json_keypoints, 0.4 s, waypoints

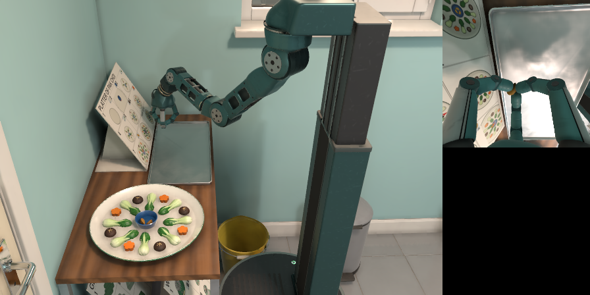R 472 -396 64, 0 0 -100, -86 52 0, 8, tips 0 -15 136, 7 4 136, -13 7 136. Base. Camera 300 1148 935, -3 -84 -54, -100 3 1
{"arm": {"points": [472.0, -395.2, 183.7, 484.6, -402.9, 63.7, 460.2, -388.2, 63.6], "thumb": [0.0, -15.1, 136.2], "index": [6.8, 3.9, 135.8], "middle": [-12.5, 7.2, 136.2]}, "base": [0.0, 0.0, 0.000]}

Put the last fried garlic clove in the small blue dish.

{"arm": {"points": [477.8, -247.9, 183.4, 490.2, -248.2, 63.3, 465.2, -246.9, 63.4], "thumb": [0.0, -13.7, 135.2], "index": [6.2, 4.2, 135.3], "middle": [-10.7, 5.9, 135.2]}}
